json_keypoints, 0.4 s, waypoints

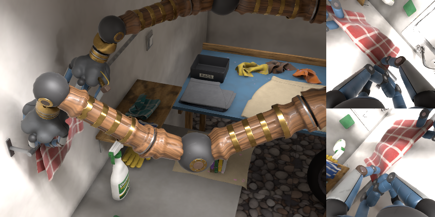R 902 284 1451, 44 24 -87, 89 0 45, 14, tips 0 -14 179, -26 0 109, 0 19 180, 16 0 141. L 905 471 1448, 43 -27 -86, -89 0 -45, 16, tips 0 17 179, -27 0 110, 0 -19 180, 14 0 140. Base. Camera 279 1205 2206, 27 -76 -59, -95 -32 -1
{"right": {"points": [849.0, 255.2, 1554.4, 886.9, 283.7, 1442.9, 917.1, 283.7, 1458.3], "thumb": [0.0, -14.2, 178.5], "index": [-26.1, 0.0, 109.4], "middle": [-0.1, 19.3, 180.3], "ring": [16.3, 0.1, 141.4]}, "left": {"points": [852.9, 502.7, 1550.9, 888.8, 470.7, 1439.4, 921.3, 470.6, 1455.9], "thumb": [0.0, 16.8, 179.5], "index": [-26.7, -0.1, 110.4], "middle": [0.1, -19.2, 180.4], "ring": [14.2, 0.3, 140.4]}, "base": [0.0, 0.0, 0.000]}

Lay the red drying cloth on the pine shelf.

{"right": {"points": [849.5, 254.5, 1556.7, 893.7, 282.9, 1448.3, 911.8, 282.9, 1457.6], "thumb": [0.0, -6.2, 174.5], "index": [-25.2, 0.0, 113.0], "middle": [-0.1, 14.3, 178.3], "ring": [20.2, 0.1, 136.0]}, "left": {"points": [851.4, 502.0, 1555.3, 894.8, 469.9, 1447.6, 912.9, 469.8, 1456.8], "thumb": [0.0, 7.9, 175.1], "index": [-26.2, -0.2, 114.3], "middle": [0.3, -14.8, 178.4], "ring": [17.4, 0.3, 134.7]}, "base": [-0.1, 0.0, 0.000]}
